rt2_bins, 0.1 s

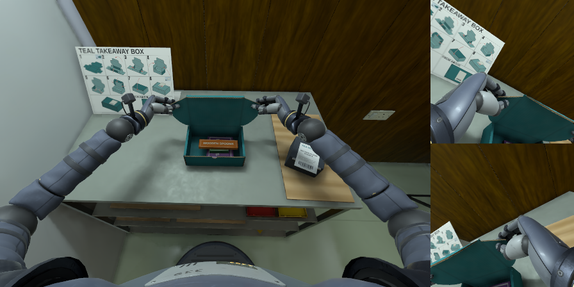R 628 -151 990, 38 86 -34, 92 -40 0, 0, tips 15 39 123, 22 51 124, 4 52 125, -12 53 122, -27 50 109. L 629 149 990, 37 -86 -34, -92 -40 -1, 0, tips 15 -38 124, 19 -50 125, 5 -51 124, -13 -50 122, -27 -50 109. Base. Head 0 54. Camera 124 0 1437, 59 0 -81, 0 -100 0

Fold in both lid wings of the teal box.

0 125 129 128 128 128 117 254 128 128 128 128 128 128 128 128 128 128 128 128 128 128 128 124 127 128 128 128 139 255 128 128 128 128 128 128 128 128 128 128 128 128 128 128 128 128 128 128 128 128
